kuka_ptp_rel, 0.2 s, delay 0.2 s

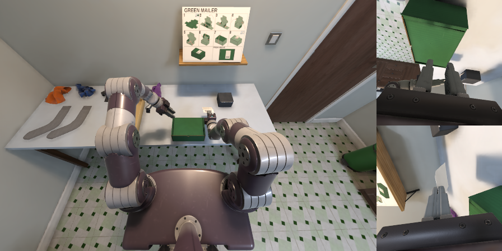R joints -7 23 95 43 6 -54 -92, 580 -149 936, 96 2 -29, -29 0 -96, 0. L joints 5 45 19 77 -134 -53 52, 527 104 984, 0 -57 -82, 100 0 0, 26. Torso joints 783. Base. Head 0 57. Camera 13 0 1645, 54 0 -84, 0 -100 0

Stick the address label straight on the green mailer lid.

R: PTP_REL {A1 -9.21, A2 -0.14, A3 -0.25, A4 1.82, A5 10.09, A6 -3.00, A7 -2.20}
R: GRIP(0.0)
